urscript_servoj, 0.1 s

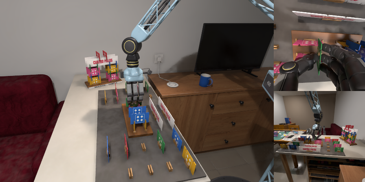R joints 14 49 16 95 -11 42 -118, 749 -1 113, -8 9 -99, -55 82 12, 2, tips 0 -14 176, 30 12 178, 0 11 179, -30 11 178. Torso joints 630. Base. Camera 471 686 552, 31 -82 -47, -93 -36 2
servoj([0.2362, 0.8596, 0.2826, 1.6613, -0.1875, 0.7320, -2.0584])
rq_move(252)
set_thumb([0.000, -0.014, 0.176])
set_index([0.030, 0.012, 0.178])
set_middle([0.000, 0.011, 0.179])
set_ring([-0.030, 0.011, 0.178])
set_torso([0.630])
set_base([0.000, 0.000, 0.0000])

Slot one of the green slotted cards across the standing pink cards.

rq_move(228)
set_thumb([0.000, -0.020, 0.176])
set_index([0.030, 0.018, 0.178])
set_middle([0.000, 0.019, 0.179])
set_ring([-0.030, 0.019, 0.178])
set_base([0.000, 0.000, 0.0001])
